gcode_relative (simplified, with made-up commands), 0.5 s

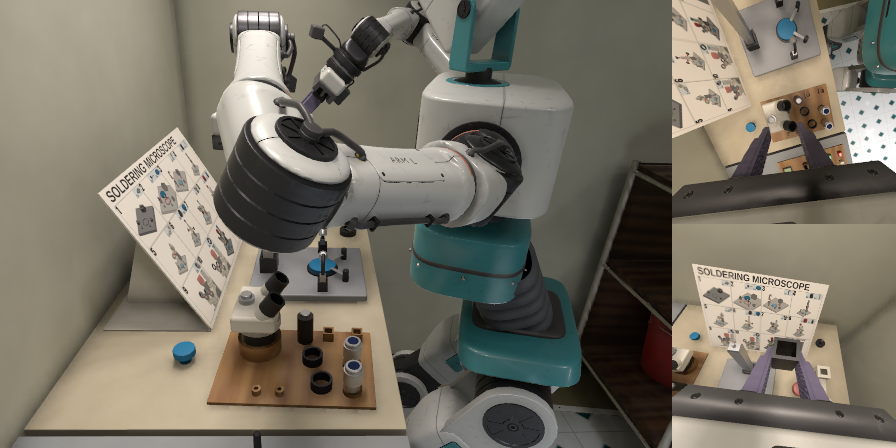R 450 -65 290, 63 22 -74, 33 -94 0, 38. L 330 260 238, 0 0 -100, -98 -18 0, 50. Base. Camera 50 805 535, 27 -86 -43, -95 -32 3

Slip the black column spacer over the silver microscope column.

T1 G91 G1 X-10.5 Y96.1 Z-2.5 A-0.3 B0.0 C0.2 S27.7
